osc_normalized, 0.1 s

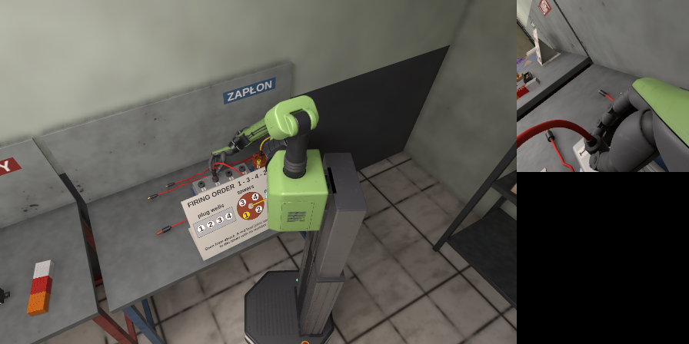R 367 -437 149, 27 83 -49, 93 -36 -8, 14, tips 14 31 124, 23 60 126, 7 61 125, -10 43 56. Base. Camera 168 653 1348, -1 -67 -75, -100 3 -1

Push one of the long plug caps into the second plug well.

[-0.002, 0.000, -0.016, -0.001, -0.004, -0.018, 0.99, 0.000, 0.000, 0.000, 0.000, 0.000, 0.000, 0.000, 0.000, 0.000, 0.000, 0.000, 0.000, 0.000, 0.000, 0.000]
